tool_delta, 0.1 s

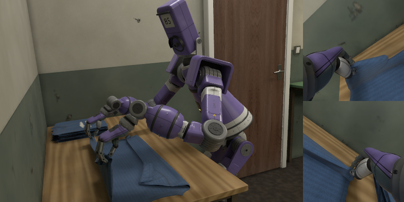R -370 492 1433, -19 98 -7, -92 -21 -34, 0, tips 16 43 122, 22 58 126, 4 57 124, -13 53 121. L -200 418 952, -17 98 -7, 92 19 34, 0, tips 17 -44 122, 21 -59 125, 5 -58 124, -13 -55 122. Base. Camera 1361, -1 21 98, 100 7 0

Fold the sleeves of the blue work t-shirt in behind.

R499490497496499500500t501514494i499487495m501496498r500500500 L499527493503501500500t500488495i499511496m499503499r500500500 B500500500
